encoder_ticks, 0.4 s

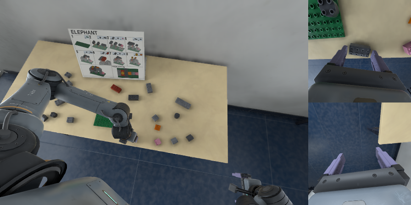R joints -15 5 7 122 20 -109 32, 330 -330 137, 0 0 -100, 84 54 0, 94. L joints 33 52 -86 119 -63 -49 -23, 213 213 34, 0 0 -100, 26 -97 0, 72. Torso joints 515. Base. Camera 205 34 863, 29 22 -93, 60 -80 0
1880,2100,2130,3436,2280,809,2413,94,2421,2642,1068,3396,1337,1493,1791,72,515,0,0,2048

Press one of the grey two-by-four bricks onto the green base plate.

1880,2100,2130,3436,2280,809,2413,94,2421,2643,1069,3394,1338,1499,1787,32,515,0,0,2048
